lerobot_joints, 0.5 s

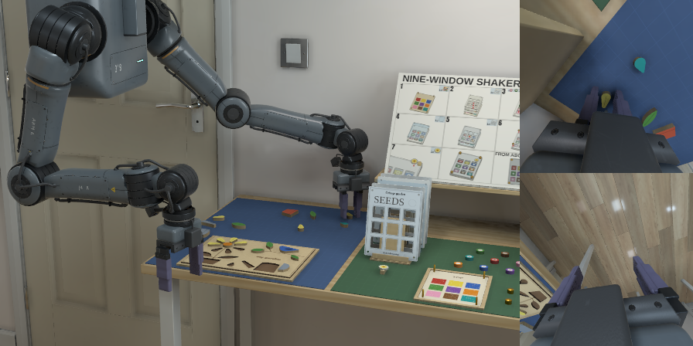R joints -22 -4 8 122 -3 -100 13, 300 -280 64, 0 0 -100, -34 -94 0, 94. L joints 34 15 7 45 -44 -78 -35, 580 382 17, 0 0 -100, -89 -45 0, 30. Torso joints 547. Base. Camera 835 -1777 720, -23 94 -26, 97 23 0
{"right_j1.pos": -21.8, "right_j2.pos": -3.9, "right_j3.pos": 8.1, "right_j4.pos": 122.1, "right_j5.pos": -2.5, "right_j6.pos": -99.9, "right_j7.pos": 13.2, "right_grip.pos": 100, "left_j1.pos": 34.5, "left_j2.pos": 15.2, "left_j3.pos": 7.1, "left_j4.pos": 44.5, "left_j5.pos": -43.7, "left_j6.pos": -77.9, "left_j7.pos": -34.6, "left_grip.pos": 32, "t1.pos": 546.7, "forward.pos": 0.0, "left.pos": 0.0, "turn_left.pos": 0.0}

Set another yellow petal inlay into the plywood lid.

{"right_j1.pos": -21.8, "right_j2.pos": -3.9, "right_j3.pos": 8.1, "right_j4.pos": 122.0, "right_j5.pos": -2.5, "right_j6.pos": -99.9, "right_j7.pos": 13.2, "right_grip.pos": 100, "left_j1.pos": 34.5, "left_j2.pos": 15.2, "left_j3.pos": 7.3, "left_j4.pos": 44.8, "left_j5.pos": -43.9, "left_j6.pos": -78.1, "left_j7.pos": -34.5, "left_grip.pos": 0, "t1.pos": 546.7, "forward.pos": 0.0, "left.pos": 0.0, "turn_left.pos": 0.0}
